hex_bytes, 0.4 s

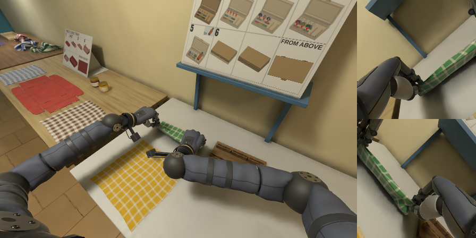R 60 506 404, 29 87 40, 24 -47 85, 0, tips 16 35 125, 20 49 125, 4 51 125, -13 47 122, -28 49 109. L -104 506 530, 31 87 38, -64 49 -60, 0, tips 14 -37 124, 22 -50 126, 1 -50 126, -13 -47 122, -27 -49 109. Base. Head 18 42. Camera 567, 0 67 74, 100 0 0

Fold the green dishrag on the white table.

88867F8728A884585BFFF80080080080080080080080080080080080080080080083A99786B76381F7F8FFF800800800800800800800800800800800800800800800800800800800800
